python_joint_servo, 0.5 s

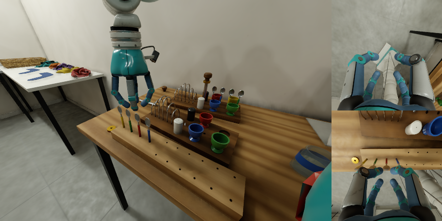R joints 96 49 -96 110 97 -68 -77, 416 -148 151, 0 0 -100, -90 44 0, 26, tips 0 -20 123, 20 0 123, 0 20 123, -20 0 123. L joints 107 82 -115 127 -81 62 49, 364 316 180, 1 -1 -100, 99 -15 1, 49, tips 0 31 123, 31 0 123, 0 -31 123, -32 0 123. Torso joints 447. Base. Head -36 30. Camera 150 -53 285, 70 -51 -50, -59 -81 0
right.servo_j([1.684, 0.864, -1.683, 1.918, 1.688, -1.187, -1.346])
right.gripper.move(0.026)
right.move_thumb(0.000, -0.020, 0.123)
right.move_index(0.020, 0.000, 0.123)
right.move_middle(0.000, 0.020, 0.123)
right.move_ring(-0.020, 0.000, 0.123)
left.servo_j([1.874, 1.432, -1.999, 2.219, -1.420, 1.087, 0.863])
left.gripper.move(0.049)
left.move_thumb(0.000, 0.031, 0.123)
left.move_index(0.031, 0.000, 0.123)
left.move_middle(0.000, -0.031, 0.123)
left.move_ring(-0.032, 0.000, 0.123)
torso.move(0.447)
base.move(0.000, 0.000, 0.000)
head.move(-0.629, 0.525)

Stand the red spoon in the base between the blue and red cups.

right.servo_j([1.658, 0.855, -1.695, 1.912, 1.656, -1.168, -1.351])
right.gripper.move(0.027)
right.move_ring(-0.021, 0.000, 0.123)
left.servo_j([1.874, 1.432, -1.999, 2.218, -1.420, 1.087, 0.862])
left.gripper.move(0.050)
left.move_thumb(0.000, 0.031, 0.122)
left.move_middle(0.000, -0.031, 0.122)
